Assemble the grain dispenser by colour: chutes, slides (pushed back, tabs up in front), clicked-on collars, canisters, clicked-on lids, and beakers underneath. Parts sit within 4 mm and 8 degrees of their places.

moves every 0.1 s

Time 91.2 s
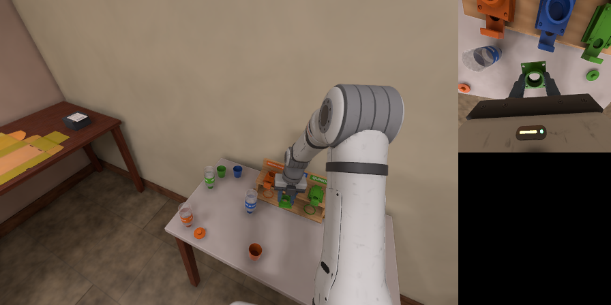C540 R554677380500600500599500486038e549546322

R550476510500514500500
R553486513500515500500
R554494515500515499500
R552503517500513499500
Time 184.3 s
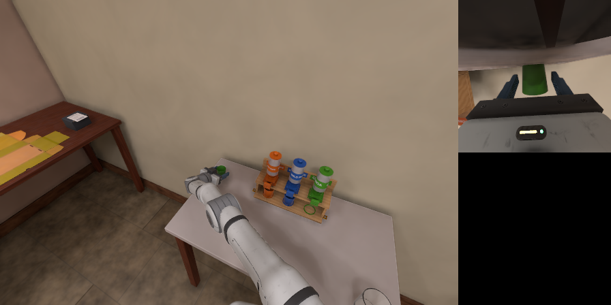C540 R488709455556535575420500560069e494641341

hold
hold
hold
R500496499
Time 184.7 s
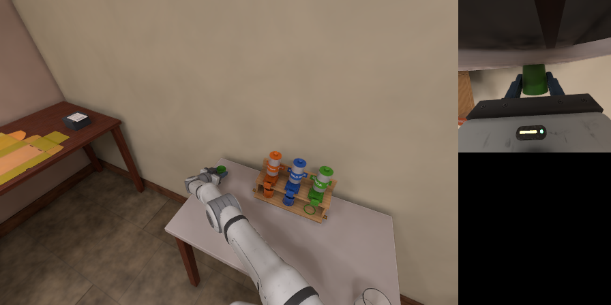C540 R488709455556535575420500560048e494641341

R500489500
R503483496
R510481488
R520482475
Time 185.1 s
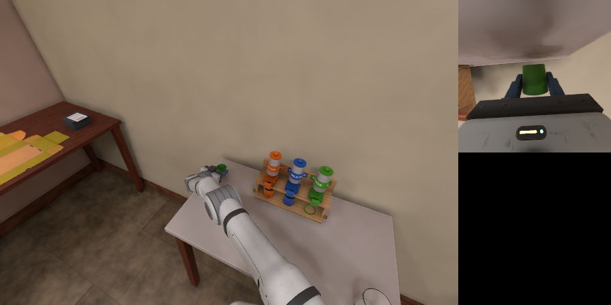C540 R490704453556534575420500560048e494630343

R529485463500501500500
R535490456500502500500
R538494454
R540497454500502500500
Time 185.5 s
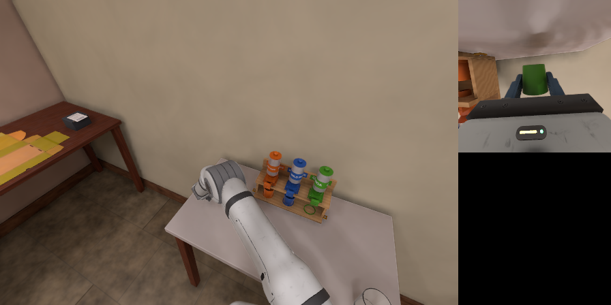C540 R502699437557534575420499561048e496606343

R541498454500503500500
R541499455
R540500455
R541501456499502499500
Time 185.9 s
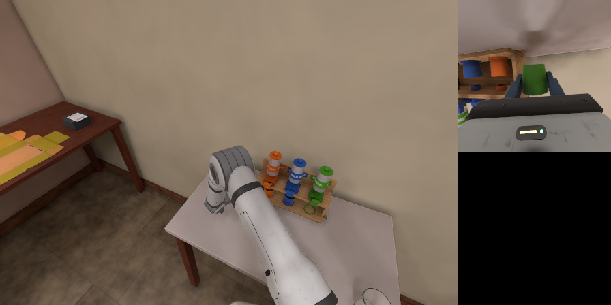C540 R519699419558534574422499562048e501594343

R542501456500503499500
R542501458500503500500
R543502458
R543502459500502500500
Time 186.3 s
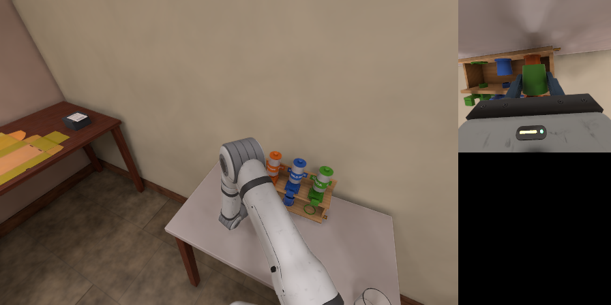C540 R533699404560534572423499564048e507588344

R544503460
R546504462500502500500
R547504463500502500500
R549504466500502499500
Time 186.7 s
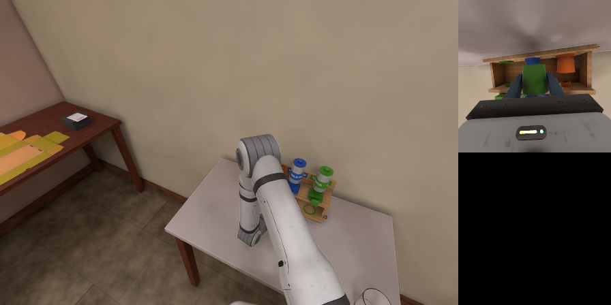C540 R552701388561534571424499565048e518588347

R551504470500502499500
R552504479500502500500
R551504490500502500500
R543504501
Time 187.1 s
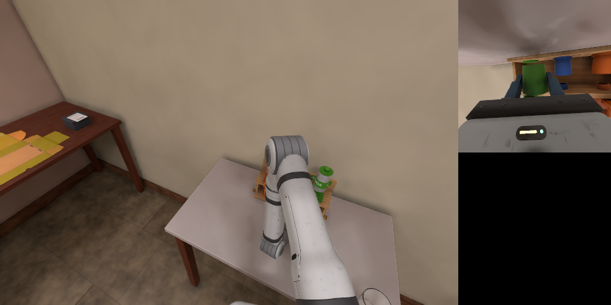C540 R575703378563534570426500567048e538591351

R530502509500501500500
R517501512
R508500509
R503500505
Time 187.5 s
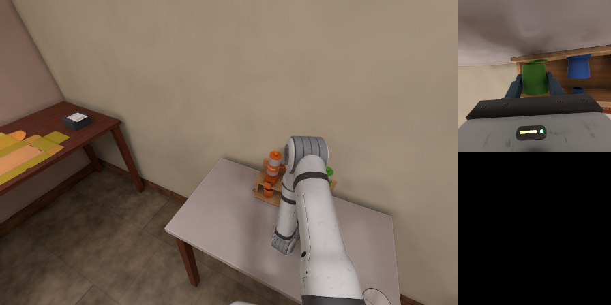C540 R584703381564534569427500568048e548592351

hold
hold
R500500499
hold
R501500500
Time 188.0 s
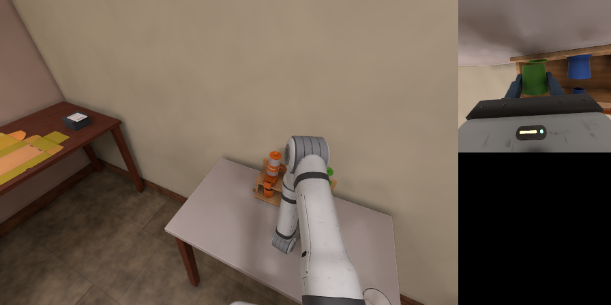C540 R584703382564534569427500568048e548591351

R504500505
R508500511
R512501517
R515501521
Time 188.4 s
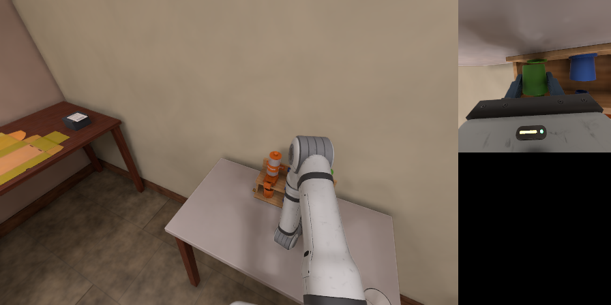C540 R588704387564534569427500568048e551591351

R516501522500501500500
R516501522
R512501518
R509501513
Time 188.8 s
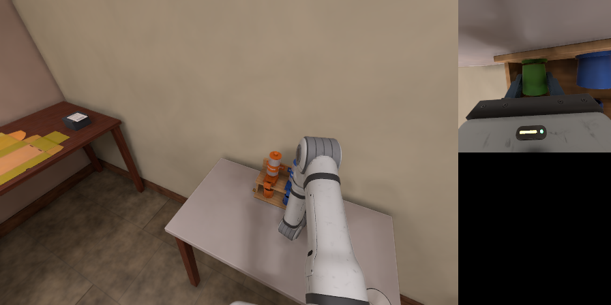C540 R593704395565534568427500569048e555592350

R506503508
R504505505
R502506503
R500505501
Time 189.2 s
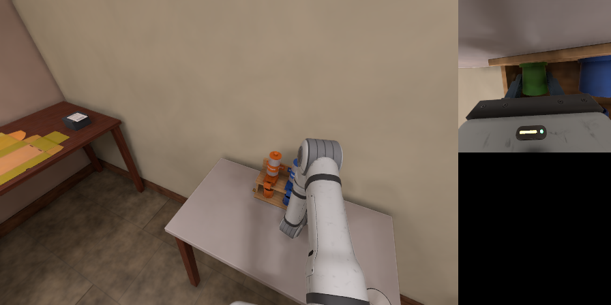C540 R595706397565534568427500569048e557594351

R500504499
hold
R500501500
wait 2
R500501500500500500514
hold
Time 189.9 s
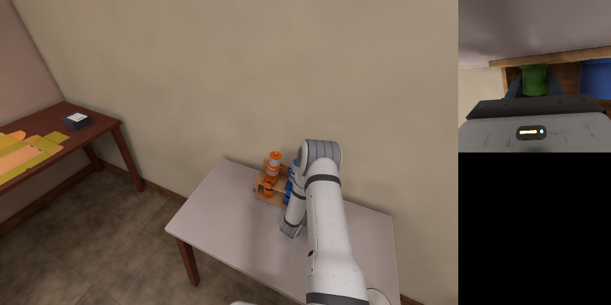C540 R595707397565534568427500569048e557594351

hold
hold
hold
hold
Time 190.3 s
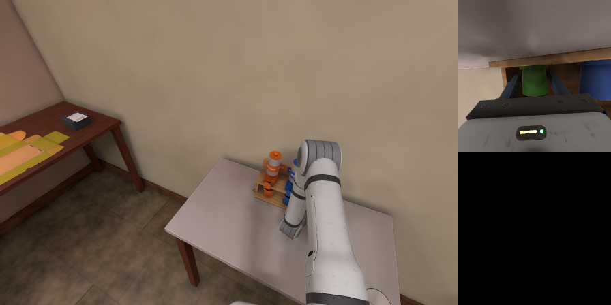C540 R595707397565534568427500569062e557595351

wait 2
R495499494
R489498488
R480496479
R475494474500500500540
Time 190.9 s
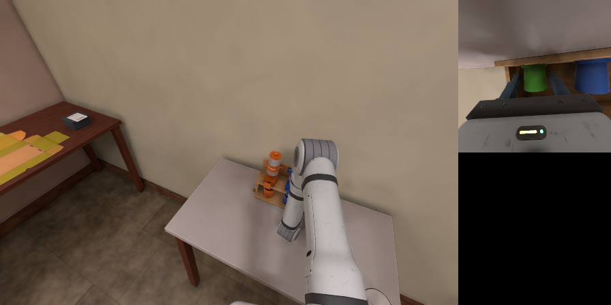C540 R591706393565534568427500569062e553594351

R471488470500500500540
R472481471500500499540
R478477477500500499540
R486479484500500500533
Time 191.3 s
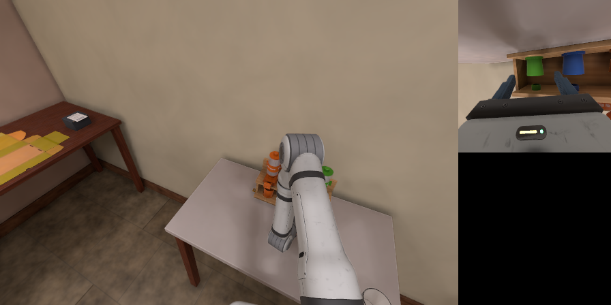C540 R580700381565534569427500568087e543588350

R492484492
R496490496
hold
hold
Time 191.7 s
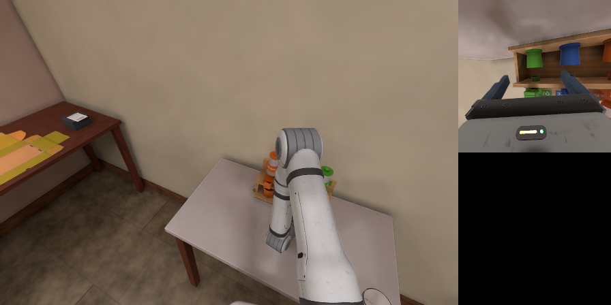C540 R578695379564534569427500568110e540583348

R500500500
hold
hold
hold
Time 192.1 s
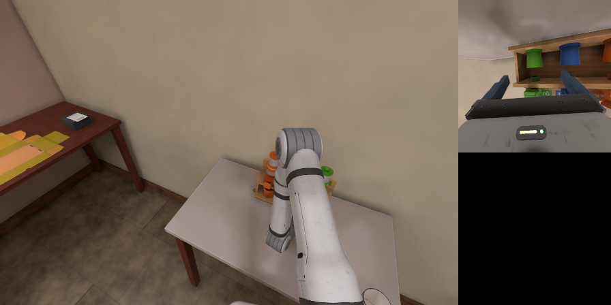C540 R578695379564534569427500568110e540583348

hold
hold
hold
hold
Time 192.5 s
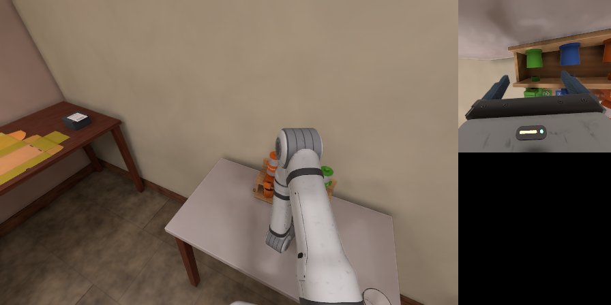C540 R578695379564534569427500568110e540584348

done
